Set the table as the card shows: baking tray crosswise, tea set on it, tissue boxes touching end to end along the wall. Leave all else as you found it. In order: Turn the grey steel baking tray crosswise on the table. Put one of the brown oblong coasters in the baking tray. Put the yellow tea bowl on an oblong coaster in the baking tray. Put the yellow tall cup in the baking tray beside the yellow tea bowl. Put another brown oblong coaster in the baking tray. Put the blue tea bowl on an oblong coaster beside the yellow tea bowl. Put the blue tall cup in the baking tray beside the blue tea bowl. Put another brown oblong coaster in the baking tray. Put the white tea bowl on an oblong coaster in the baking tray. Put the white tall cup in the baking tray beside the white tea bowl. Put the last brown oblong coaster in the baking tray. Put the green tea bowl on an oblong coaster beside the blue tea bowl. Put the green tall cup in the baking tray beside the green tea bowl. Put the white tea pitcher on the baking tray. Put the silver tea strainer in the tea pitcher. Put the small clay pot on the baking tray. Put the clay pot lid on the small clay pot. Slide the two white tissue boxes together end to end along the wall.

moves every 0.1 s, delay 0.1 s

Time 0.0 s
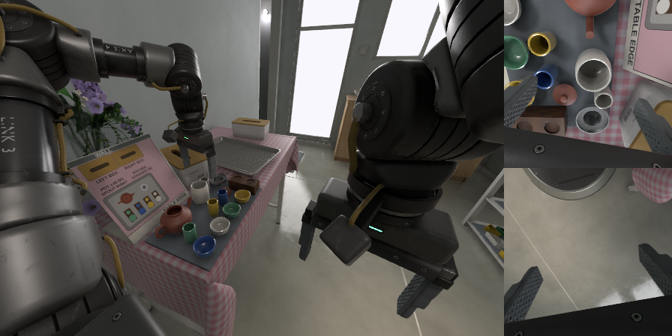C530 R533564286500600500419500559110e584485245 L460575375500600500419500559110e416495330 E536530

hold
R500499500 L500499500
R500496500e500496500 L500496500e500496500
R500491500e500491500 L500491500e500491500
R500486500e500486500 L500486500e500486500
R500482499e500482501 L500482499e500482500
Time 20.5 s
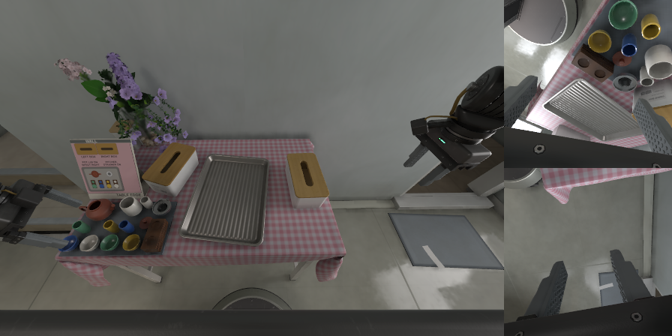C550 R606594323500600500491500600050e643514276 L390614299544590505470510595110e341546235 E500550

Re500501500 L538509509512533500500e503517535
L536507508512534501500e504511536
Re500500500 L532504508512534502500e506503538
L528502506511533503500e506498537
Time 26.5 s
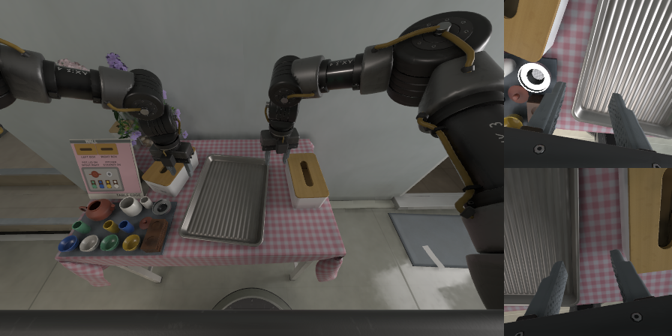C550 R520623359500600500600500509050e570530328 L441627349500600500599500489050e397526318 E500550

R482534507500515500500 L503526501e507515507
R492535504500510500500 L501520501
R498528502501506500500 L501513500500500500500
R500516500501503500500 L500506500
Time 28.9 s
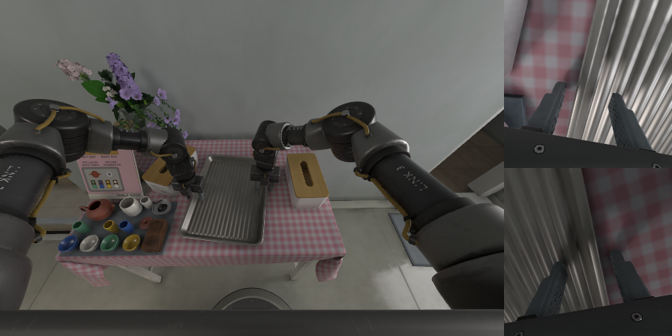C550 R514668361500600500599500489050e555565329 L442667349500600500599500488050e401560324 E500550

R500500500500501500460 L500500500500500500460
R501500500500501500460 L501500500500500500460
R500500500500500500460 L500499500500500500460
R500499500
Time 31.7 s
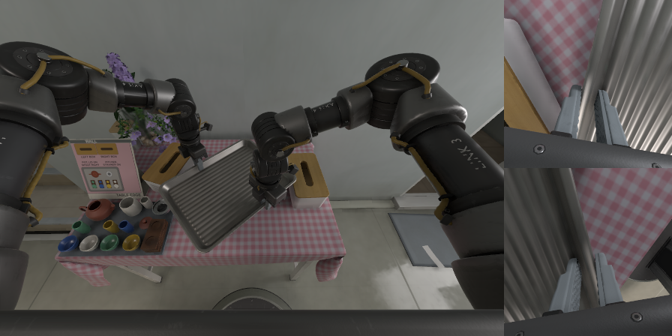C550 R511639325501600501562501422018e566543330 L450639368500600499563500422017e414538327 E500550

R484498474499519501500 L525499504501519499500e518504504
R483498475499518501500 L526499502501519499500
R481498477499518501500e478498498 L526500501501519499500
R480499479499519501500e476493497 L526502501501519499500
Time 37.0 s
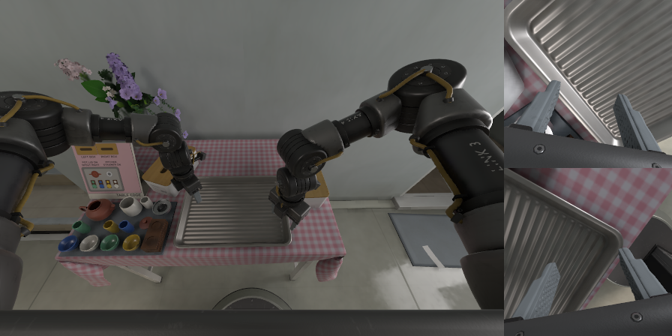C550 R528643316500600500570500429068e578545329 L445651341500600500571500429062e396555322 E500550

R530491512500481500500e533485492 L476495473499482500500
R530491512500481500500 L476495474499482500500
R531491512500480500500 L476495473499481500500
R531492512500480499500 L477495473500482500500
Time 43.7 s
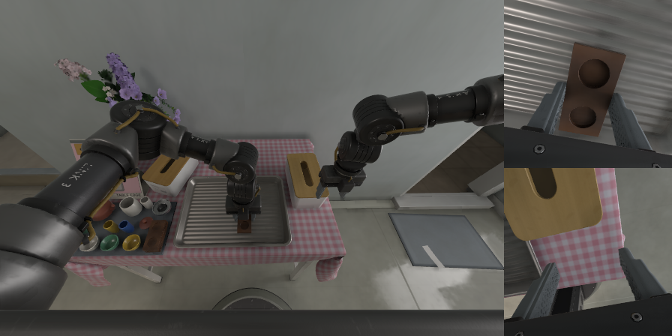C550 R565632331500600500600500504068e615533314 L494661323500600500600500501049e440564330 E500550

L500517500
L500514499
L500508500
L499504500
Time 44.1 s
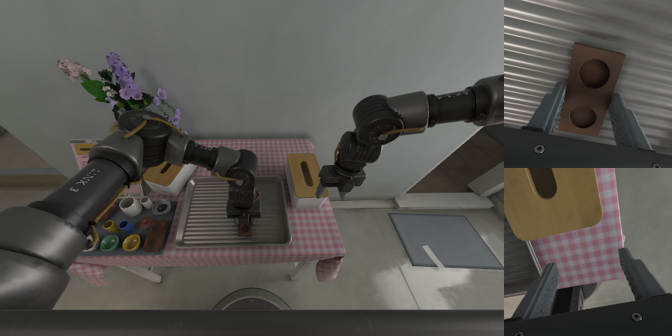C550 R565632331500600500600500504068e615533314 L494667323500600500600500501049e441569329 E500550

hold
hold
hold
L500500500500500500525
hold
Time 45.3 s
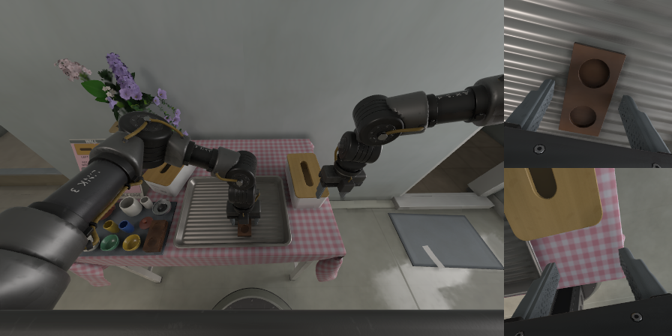C550 R565632331500600500600500504068e615533314 L494668323500600500600500501074e441570329 E500550

L495484499500499500500
L484479496500495500500
L471479493500491500500
L457484491500486500500
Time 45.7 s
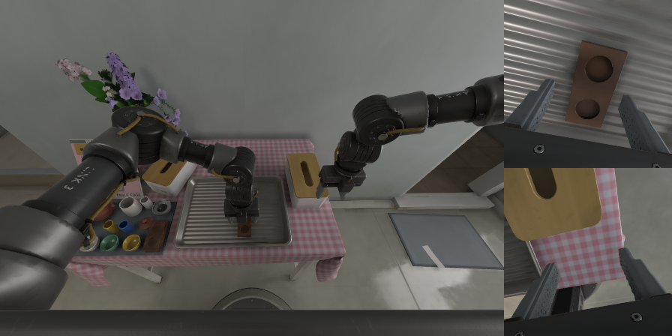C550 R565633331500600500600500504068e615533314 L491663322500600500600500504074e438567329 E500550

L448490489500483500500
L443494488499482500500e443493493
L442494487499483500500
L443494487500483500500
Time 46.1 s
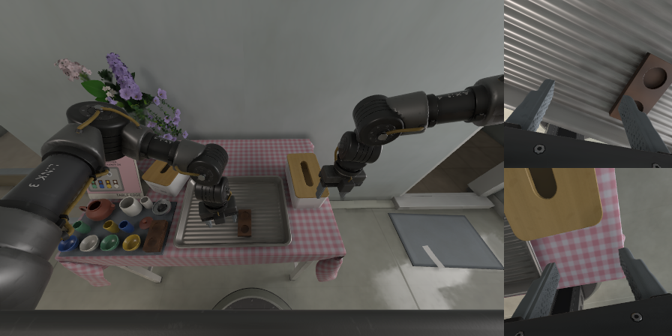C550 R565632331500600500600500504068e616533314 L472657318500600500597500526074e418563328 E500550

L443494487500482500500
L443494487499482500500
L442494488499482500500
L443494488500482501500e445491467
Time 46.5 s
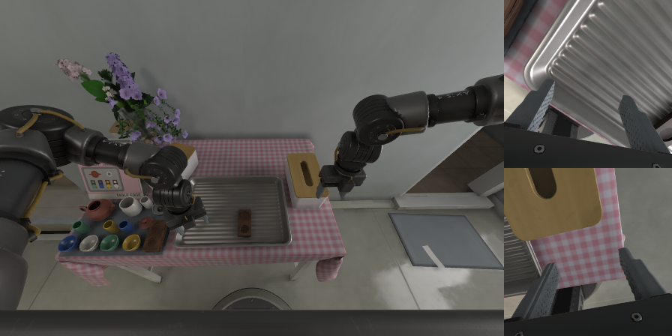C550 R565632331500600500600500504068e615533314 L448655313501600500587499549074e393561320 E500550

L443494487500482501500e446489462
L444494487500483500500e447490455
L443494487500483500500
L443494487500482500500
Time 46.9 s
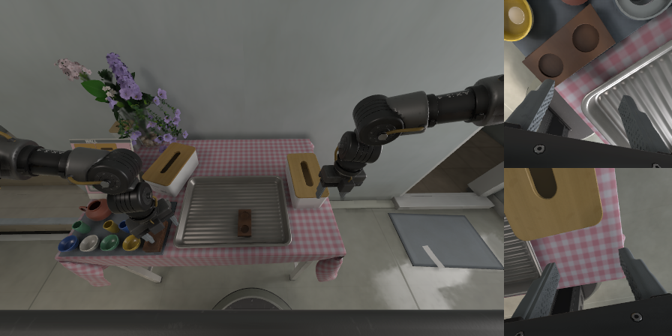C550 R565632331500600500600500504068e615533314 L425652308500600500572499569074e370557304 E500550

L446494488499483501500
L455495490499486501500
L468497493500490500500
L483498497500494500500
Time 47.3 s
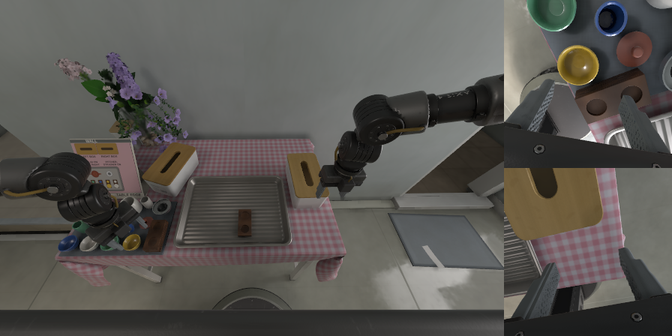C550 R565632331500600500600500504068e616533314 L404650303500600500554500584074e353555282 E500550

hold
L499500501
hold
hold
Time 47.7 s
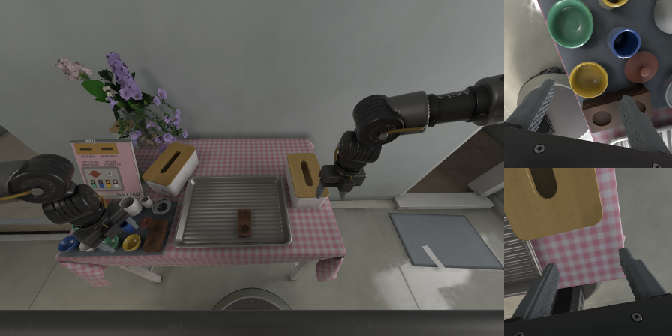C550 R565632331500600500600500504068e616533314 L399650302500600500550500587074e350555277 E500550

L501506499
L501513500
L501521500
L500525500e504510506
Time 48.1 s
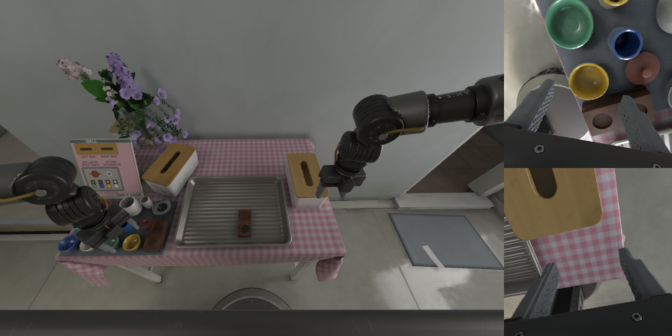C550 R565632331500600500600500504068e615533314 L399652302500600500550500587074e351556278 E500550

L500525500e504510506
L500521500e503508505
L500515500
L500510499
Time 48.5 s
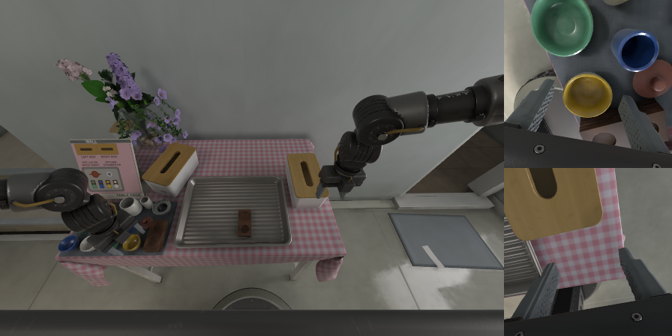C550 R565633331500600500600500504068e616533314 L399662302500600500550500587074e352560280 E500550

L500505500
hold
hold
L501499500500500500460
L501500500500500500460
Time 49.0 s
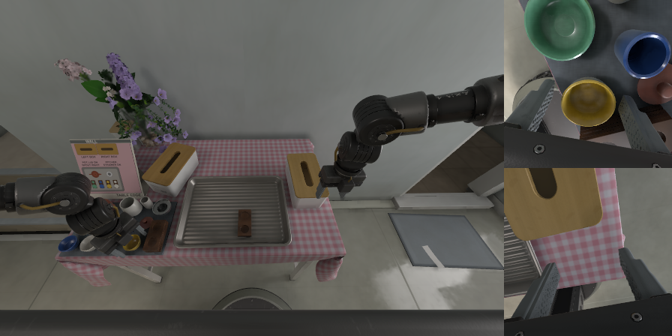C550 R565633331500600500600500504068e615533314 L399665302500600500550500587074e353562280 E500550

L500500500500500500460
L500500500500500500460
L500499500500500500460
L500500500500500500490
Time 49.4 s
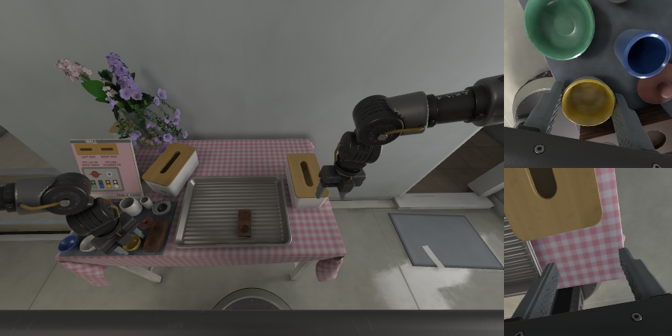C550 R565633331500600500600500504068e615533314 L399665302500600500550500587053e353562280 E500550

L500500500500500500490
L500500500500500500490
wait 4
L500490500
L501480500
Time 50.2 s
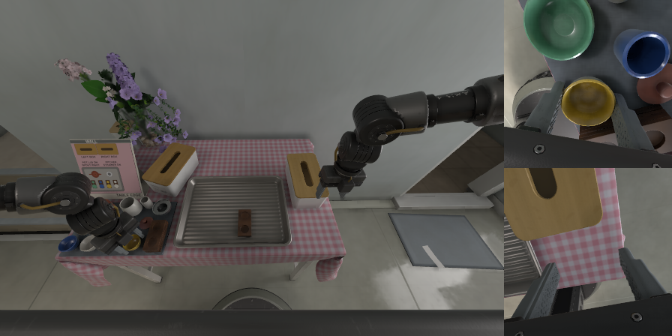C550 R565633331500600500600500504068e615533314 L399665302500600500550500587053e353562280 E500550

L505470500
L510466500500501500500
L521470503500504500500
L532480505500507500500
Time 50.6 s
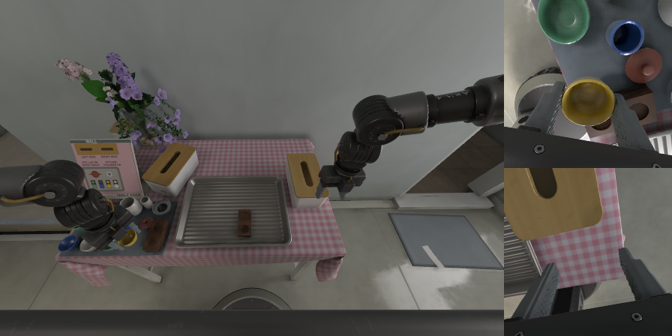C550 R565633331500600500600500504068e616533314 L402652303500600501551499586053e352557280 E500550

L542491507500510501500e529496546
L550498508499511500500e540499553
L555503508499512500500e547504555
L557504508500512500500e552507552
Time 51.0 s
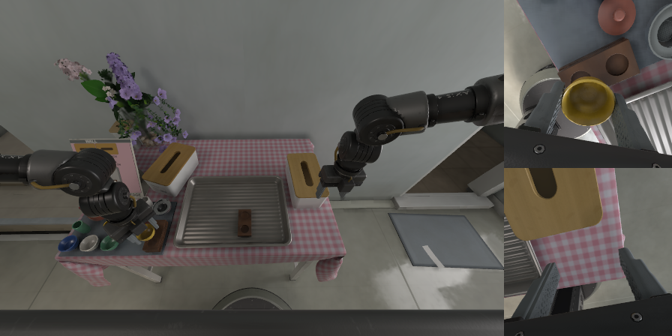C550 R565632331500600500600500504068e615533314 L420649305500600500562500578053e363555296 E500550

L556505507500512500500e557507547
L556505507500512500500e557505542
L557505507500512499500e560506535
L557505508500512499500e560499531
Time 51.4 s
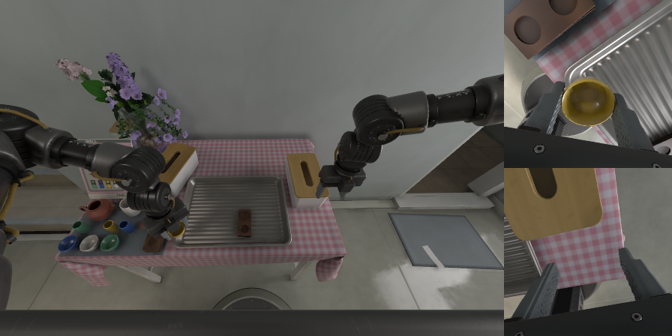C550 R565632331500600500600500504068e615533314 L443651308499600500575501566053e386557316 E500550

L556504508500512499500e563493526
L555505508501512500500
L556504508501512500500
L557504508500512500500
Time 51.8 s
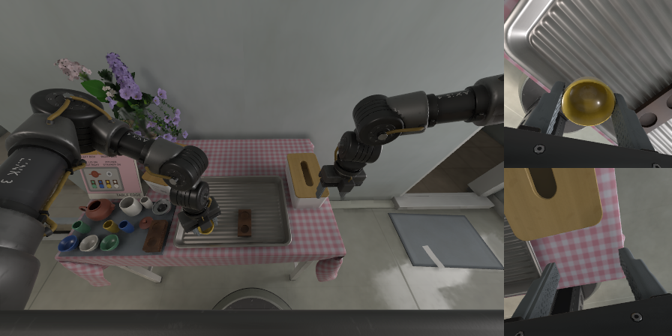C550 R565632331500600500600500504068e615533314 L466653312500600500585500553053e411556327 E500550

L556505508500511500500
L553505507500511499500
L544503506500509499500e540500501
L532502505500507499500e532500499
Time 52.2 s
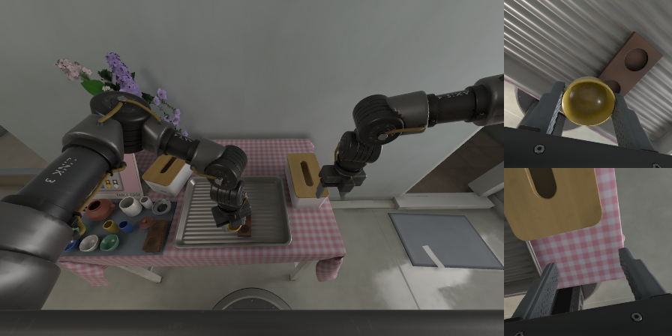C550 R565632331500600500600500504068e615533314 L488655315500600499592500538053e434559330 E500550

L516501503
L505500500
L500500500
hold
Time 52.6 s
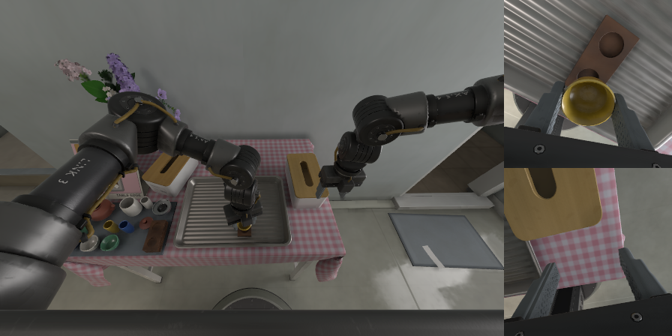C550 R565633331500600500600500504068e615533314 L494656316500600500594500534053e442560330 E500550

hold
L500506500
L499513500
L499518500
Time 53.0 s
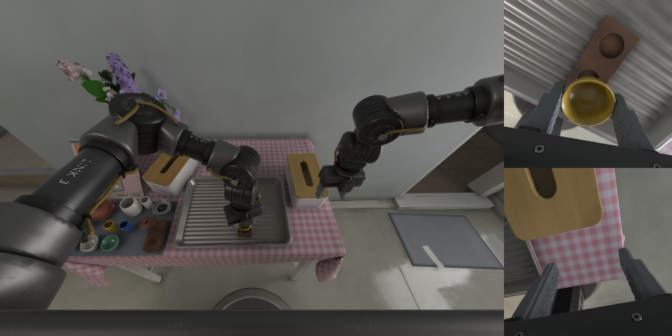C550 R565633331500600500600500504068e615533314 L494658316500600499594500535053e442560330 E500550

L499518500
L500513500
L500508499
L500504500
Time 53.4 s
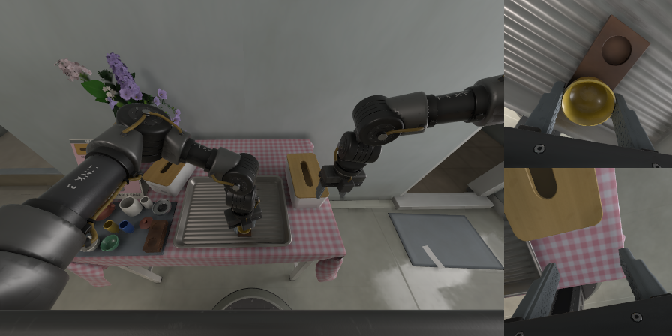C550 R565633331500600500600500504068e615533314 L494664316500600499594500535053e442566329 E500550

hold
hold
hold
L500500499500500500515
hold
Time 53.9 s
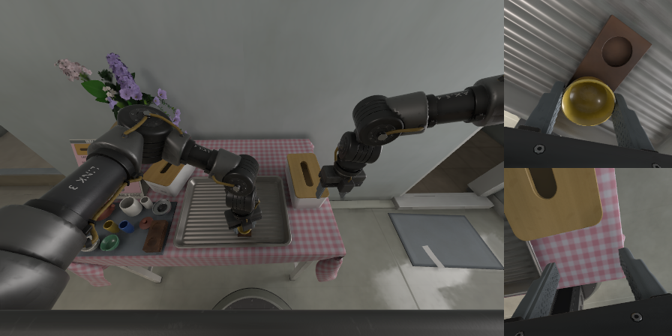C550 R565633331500600500600500504068e615533314 L494665316500600500594500535053e442567329 E500550

hold
L500499500
hold
hold
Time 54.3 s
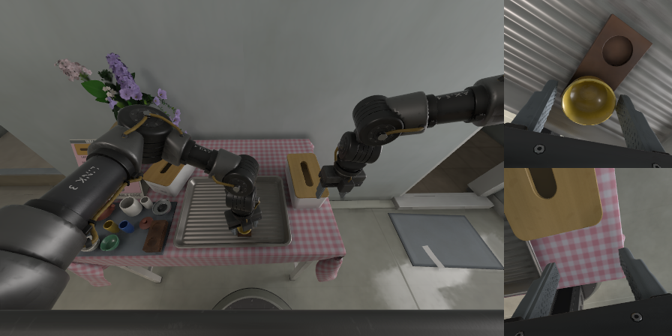C550 R565633331500600500600500504068e615533314 L494665316500600500594500535068e442567329 E500550

L500500500
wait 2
L500491500
L499480500
L495469500
L489465500
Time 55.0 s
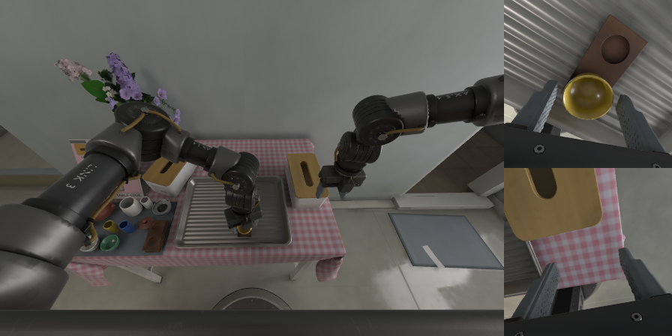C550 R565633331500600500600500504068e615533314 L494661316500600500594500534068e442564329 E500550

L479469500500498500500
L469477500500496501500e472478501
L458487499500494501500e462485499
L450494500500493500500e450493496
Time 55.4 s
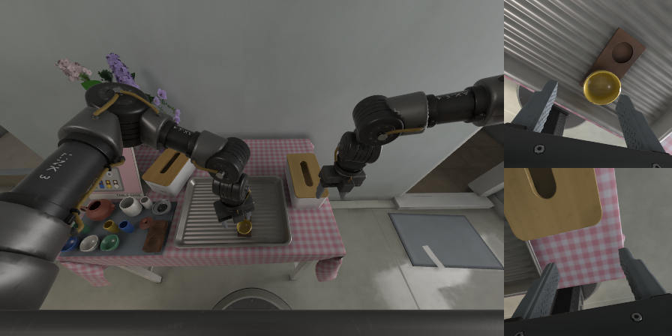C550 R565633331500600500600500504068e615533314 L486649316500600500593500537068e433554330 E500550

L445499500500493500500e443498492
L444500500499493500500e442497488
L444500499500493500500e443498484
L443501499500493500500e443499480
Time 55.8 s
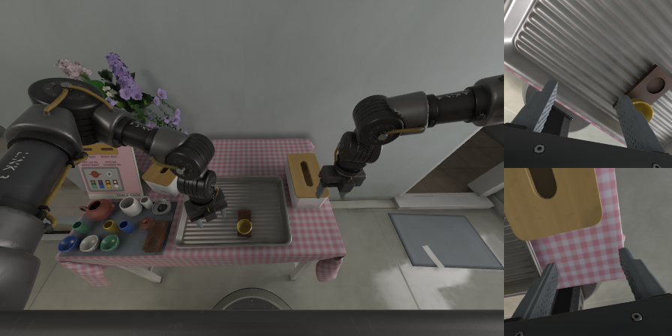C550 R565633331500600500600500504068e616533314 L465647316500600500589500546068e412552327 E500550

L444501499500493500500e442498475
L444500500500493500500
L444500500500493501500
L443500500500493501500
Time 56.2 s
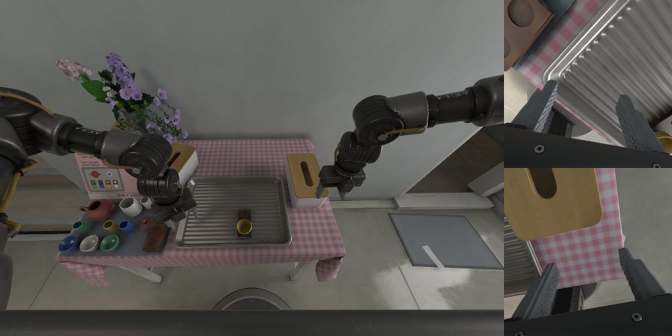C550 R565633331500600500600500504068e615533314 L442647316501600500584499555068e388551317 E500550

L444500499500493500500
L443500499500492500500
L444501500500492500500e461498457
L444501500500493501500e466497458
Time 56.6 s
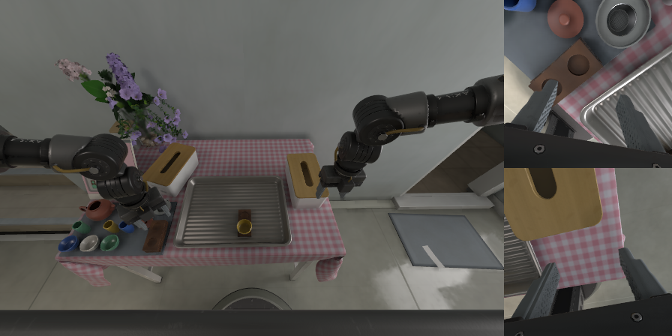C550 R565633331500600500600500504068e615533314 L419647316500600500578499563068e366551300 E500550

L444500500500493501500e470497458
L444500499500493500500
L445500500500493500500
L446500500500493500500
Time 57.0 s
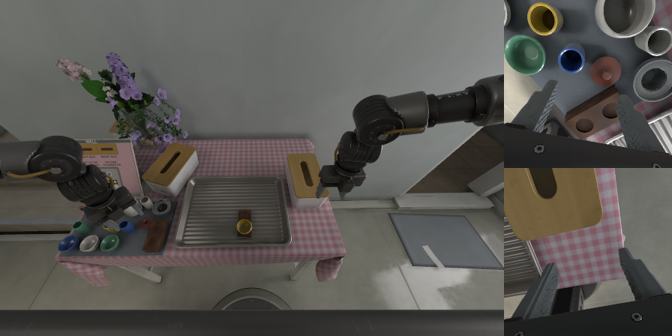C550 R565633331500600500600500504068e615533314 L396648316500600500571500571068e353550282 E500550

L456500500500494501500
L468500499500496501500
L483500500
hold
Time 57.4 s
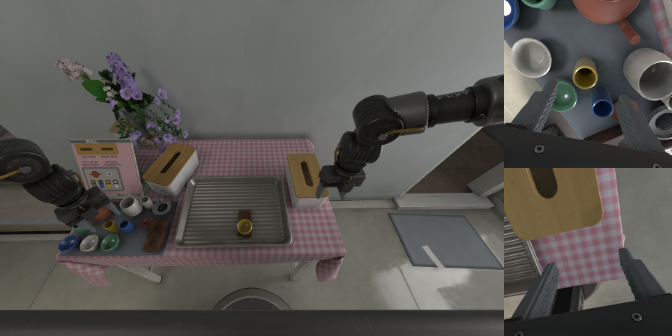C550 R565633331500600500600500504068e616533314 L378648315500600500565500576068e348551271 E500550

hold
hold
hold
L500506500500499500484
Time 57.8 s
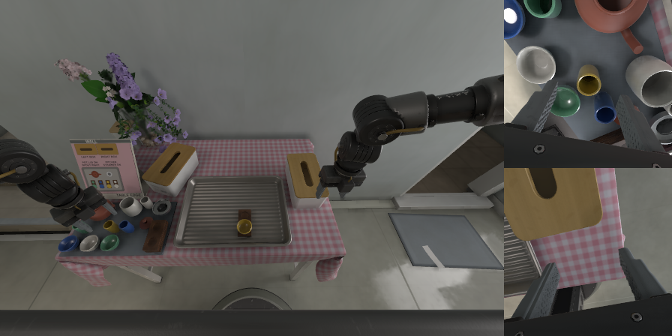C550 R565633331500600500600500504068e615533314 L376648315500600500565500576068e347551270 E500550

L501513500
L501521500
L501525500
L500525500
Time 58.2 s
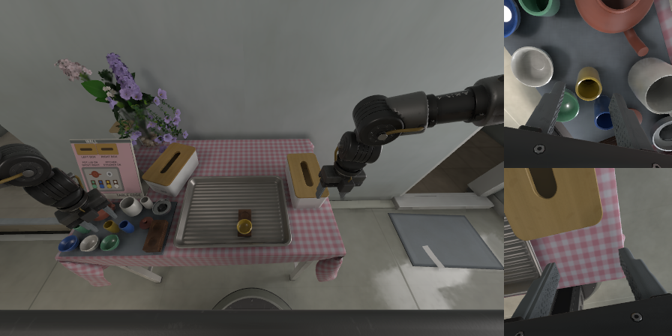C550 R565633331500600500600500504068e615533314 L376653316500600500564500577052e348553271 E500550

L500521500
L500515500
L500510500
L500505500
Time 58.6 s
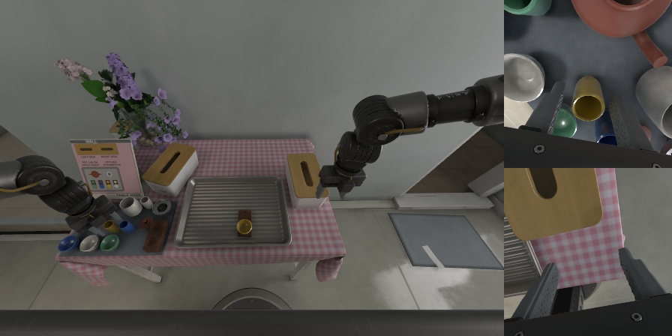C550 R565633331500600500600500504068e616533314 L376662316500600500564500577052e349557274 E500550

hold
hold
hold
L500499500500500500460
L500500500500500500460
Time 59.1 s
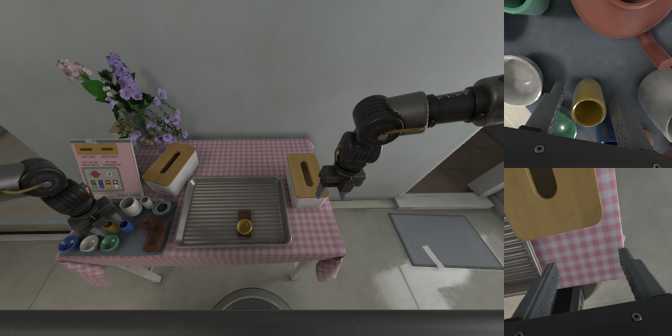C550 R565633331500600500600500504068e615533314 L376663316500600500564500577052e349557274 E500550

L500500500500500500460
L500500500500500500462
hold
hold
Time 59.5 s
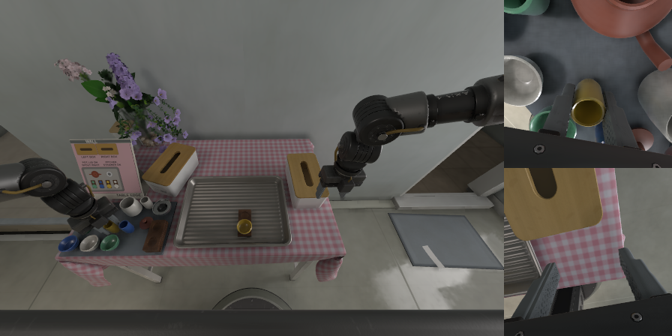C550 R565633331500600500600500504068e615533314 L376663316500600500564500577031e349557274 E500550

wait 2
L500490500
L501478500
L503466500
L507461500500501500500
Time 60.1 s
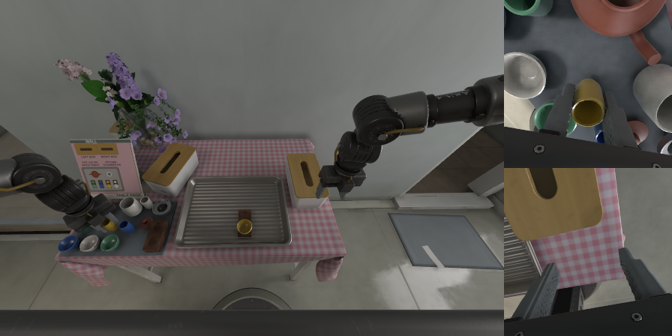C550 R565633331500600500600500504068e616533314 L376657316500600500564500577031e349556273 E500550

L516464502500503500500
L526474503499504500500
L538485505499507500500e512489526
L548494506499509500500
